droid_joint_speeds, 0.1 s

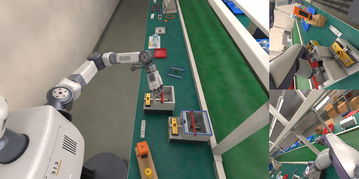R joints 38 46 -7 120 -107 52 -100, 555 -171 387, 20 97 -16, 98 -19 7, 96, tips 15 -12 123, 21 106 124, 4 106 125, -13 107 122, -28 104 102. L joints 61 71 -54 97 114 -72 -91, 534 323 157, 43 -7 -90, 21 98 2, 9, tips 16 -30 124, 15 -63 126, 7 -45 63, -10 -42 56, -22 -42 51. Torso joints 591. Camera 419 -144 774, -3 65 -76, 99 -10 -12

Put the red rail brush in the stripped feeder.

[0.00, 0.00, 0.00, 0.00, 0.00, 0.00, 0.00, 0.00, 0.000, 0.000, 0.000, 0.000, 0.000, 0.000, 0.000, 0.000, 0.000, 0.000, 0.000, 0.000, 0.000, 0.000, 0.000, -0.13, 0.00, 0.03, -0.08, 0.15, 0.07, -0.27, 1.00, 0.000, 0.000, 0.000, 0.000, 0.000, 0.000, 0.000, 0.000, 0.000, 0.000, 0.000, 0.000, 0.000, 0.000, 0.000, 0.000]
